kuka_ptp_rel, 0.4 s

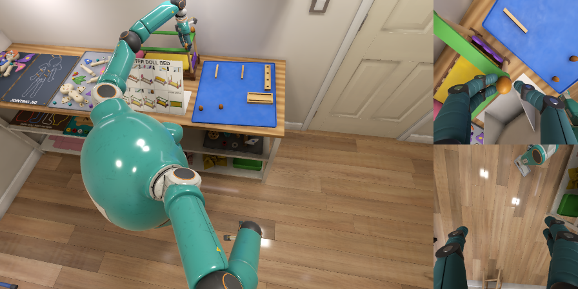R joints 65 134 -113 144 69 -36 -22, 112 -456 64, 1 1 -100, 64 77 1, 126, tips 0 -75 146, 12 74 147, -12 74 147. L joints 85 66 -52 52 -97 102 -98, 572 464 246, 1 0 -100, -20 -98 0, 28, tips 0 23 145, 12 -22 146, -12 -23 146. Torso joints 472. Base. Camera -9 -498 1024, 30 41 -86, 74 -67 -5

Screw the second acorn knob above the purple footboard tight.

L: PTP_REL {A1 -0.10, A2 -0.46, A3 0.88, A4 -0.76, A5 -0.87, A6 0.28, A7 50.26}
L: GRIP(29.4)
L: SET_thumb({thumb_x 0.0, thumb_y 1.1, thumb_z 0.0})
L: SET_index({index_x 0.0, index_y -1.1, index_z 0.1})
